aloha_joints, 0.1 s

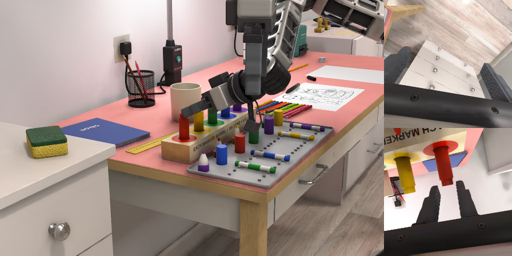R joints 115 3 -123 101 -128 85 -55, 546 -43 863, 84 -30 -46, 34 94 0, 26. L joints -15 130 34 98 131 -97 28, 376 322 1022, 0 0 -100, 0 100 0, 110. Torso joints 241. Base. Camera 306 1178 1212, 18 -94 -30, -98 -19 -1
[-0.262, 2.272, 0.601, 1.711, 2.278, -1.685, 0.492, 1.00, 2.004, 0.055, -2.150, 1.758, -2.230, 1.489, -0.960, 0.24, 0.241, 0.000, 0.000, 0.000]

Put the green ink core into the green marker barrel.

[-0.262, 2.272, 0.601, 1.711, 2.278, -1.685, 0.492, 1.00, 1.999, 0.095, -2.081, 1.750, -2.102, 1.441, -1.049, 0.24, 0.241, 0.000, 0.000, 0.000]
